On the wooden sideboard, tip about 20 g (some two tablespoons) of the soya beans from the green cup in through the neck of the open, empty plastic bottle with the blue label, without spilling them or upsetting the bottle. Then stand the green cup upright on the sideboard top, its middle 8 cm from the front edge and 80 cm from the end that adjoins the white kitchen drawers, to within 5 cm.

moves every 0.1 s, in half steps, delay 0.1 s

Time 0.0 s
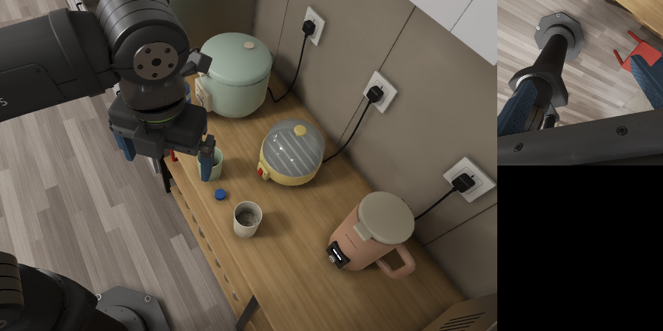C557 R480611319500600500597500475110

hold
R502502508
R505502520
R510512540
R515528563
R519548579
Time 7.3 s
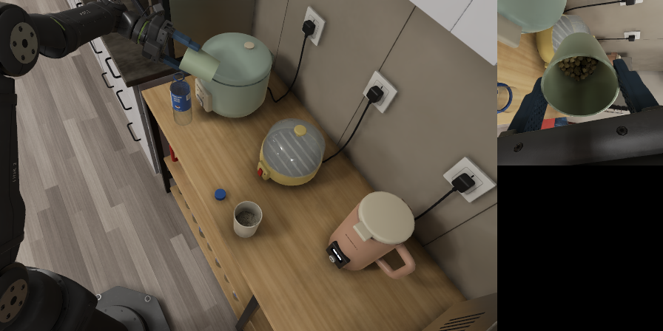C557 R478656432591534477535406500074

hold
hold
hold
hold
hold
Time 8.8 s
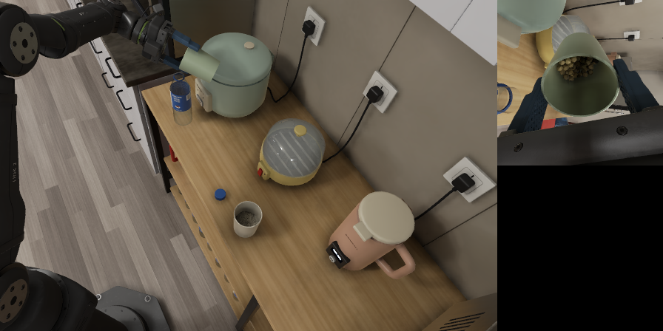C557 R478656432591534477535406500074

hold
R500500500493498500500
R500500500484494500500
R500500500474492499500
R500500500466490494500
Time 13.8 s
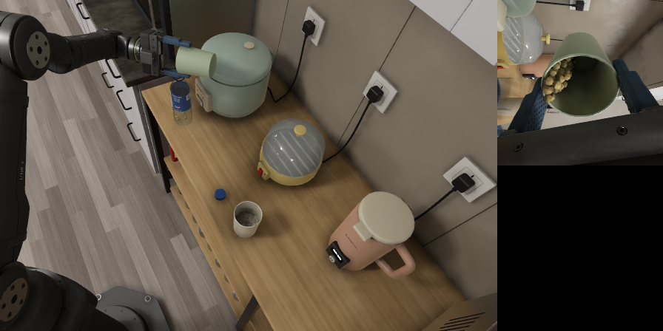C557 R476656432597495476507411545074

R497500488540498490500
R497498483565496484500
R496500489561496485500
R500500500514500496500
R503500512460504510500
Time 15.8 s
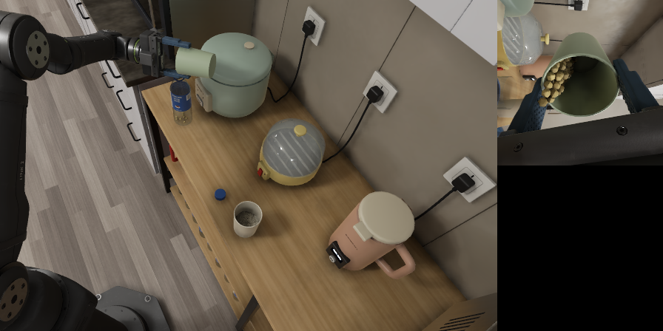C557 R475656430597494476499402520074

R502498511461504509500
R505500516433504517500
R504500514433504517500
R502500508458502511500
hold
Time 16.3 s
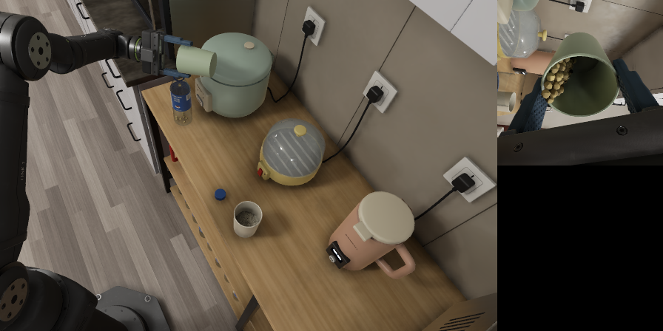C557 R476656433597494475508416553074

R500500500497500499500
hold
hold
R500498500
hold
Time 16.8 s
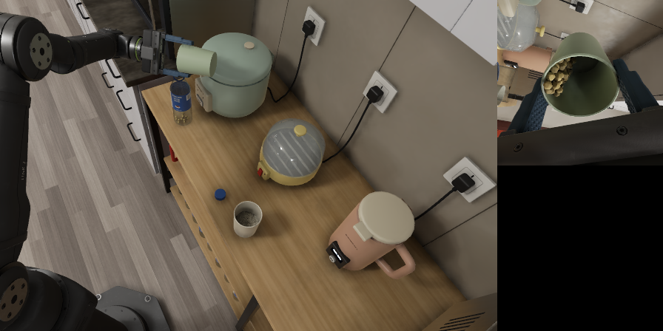C557 R476656433597494476509418556074

hold
hold
hold
R498500492528498492500
R495500484559496486500
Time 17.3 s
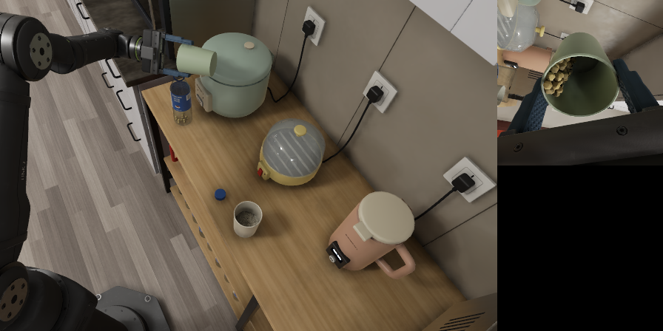C557 R476656433597494476508416554074

R495498484569496482500
R497500488561496485500
R500500500512500497500
R502498511461502509500
R505500516435504516500
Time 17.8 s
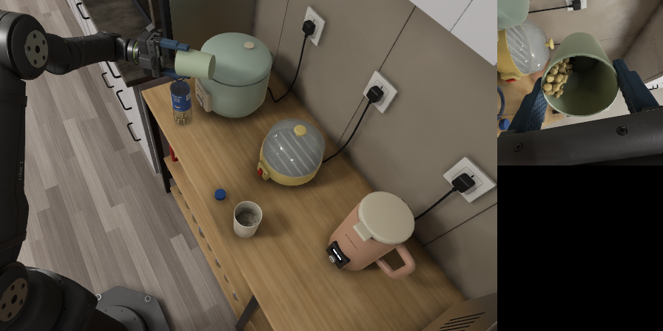C557 R475656431597494476499402522074

R504500511440504513500
R501500502485502502500
R496500489539496488500
R495500484567494483500
R497500488561496485500
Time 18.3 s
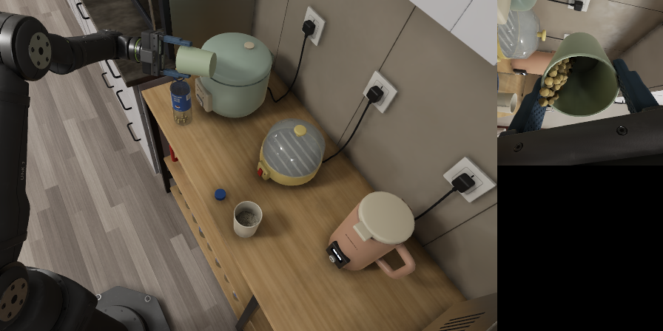C557 R475656431597493476500405531074

R500498500512500497500
R502498511460504510500
R505500516433506517500
R504500514438504514500
R500500500489500502500
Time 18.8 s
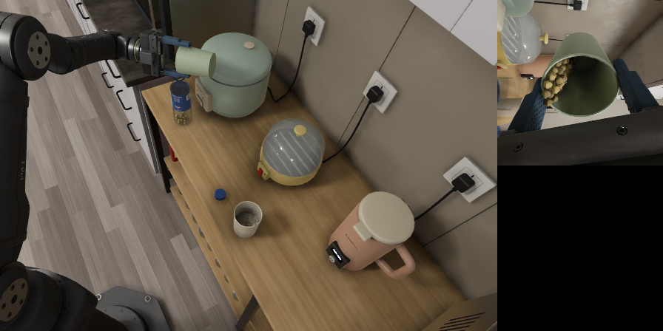C557 R476656432597493475505411545074

R496500489540496490500
R495500484565494484500
R497500488561496485500
R501498497514500496500
R502498511458504509500
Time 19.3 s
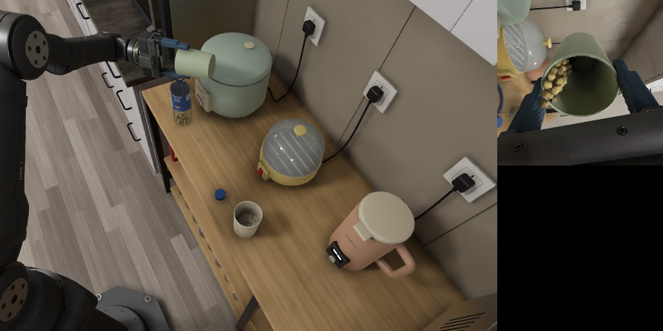C557 R475656430597493476496401514074

R503500517432506515500
R504502514438504514500
R501500502489500502500
R497498488540496490500
R495498484565494484500
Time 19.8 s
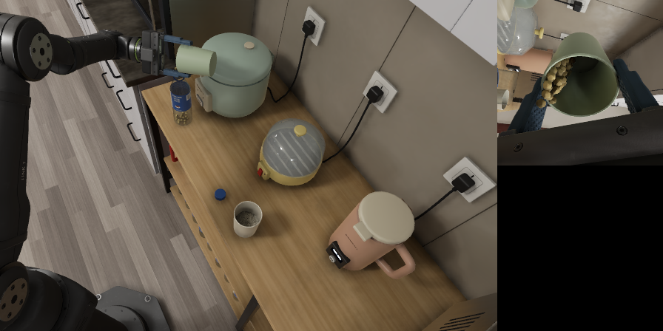C557 R475656432597492476503410543074

R497500488561496485500
R499502498514500496500
R502500511460504510500
R503500517433506517500
R504500514438504514500
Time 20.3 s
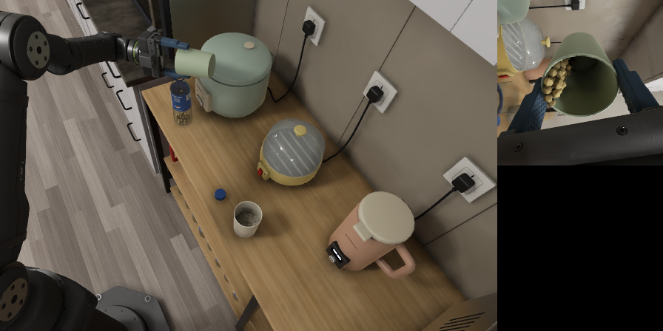C557 R475656431597492475501406534074

R501500502488500503500
R497498488540496490500
R497498483566494482500
R496500486562494484500
R499502498512500497500
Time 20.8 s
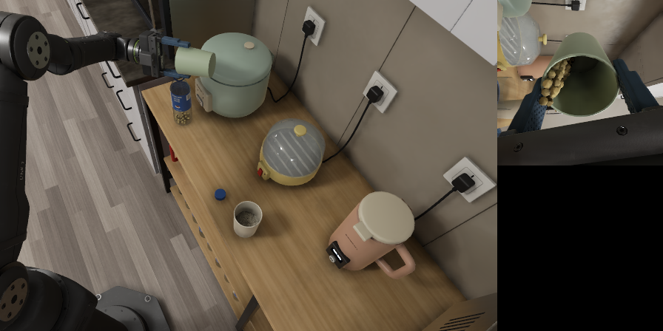C557 R475656430597491476496402520074

R503498512460504510500
R506500518435506516500
R504500514435506516500
R501500509457504510500
hold
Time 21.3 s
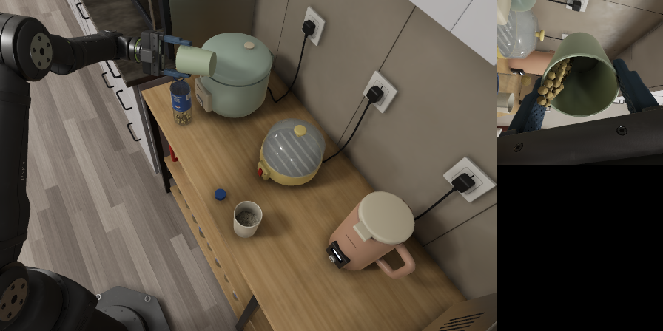C557 R475656433597492475506416554074

R500500500
hold
hold
hold
hold
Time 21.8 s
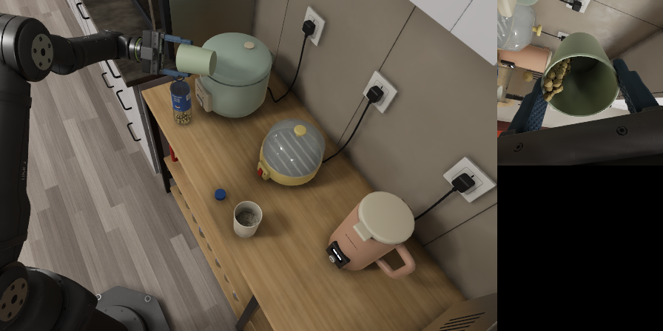C557 R475656433597491476507418556074

hold
R499500498504500500500
R498500492528496492500
R496498486555494486500
R497498483569494482500
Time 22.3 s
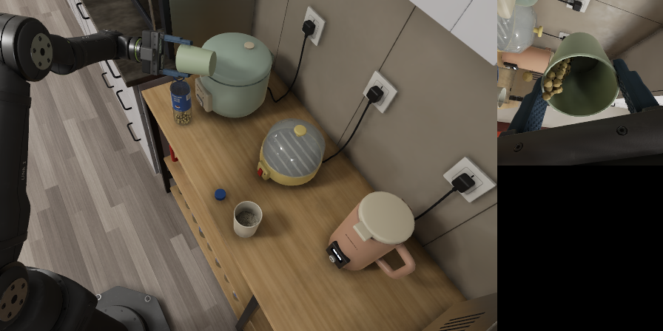C557 R475656432597491476503410544074

R497500488561496485500
R500502500511500496500
R502500511460504510500
R505500516433506517500
R503500512439506515500
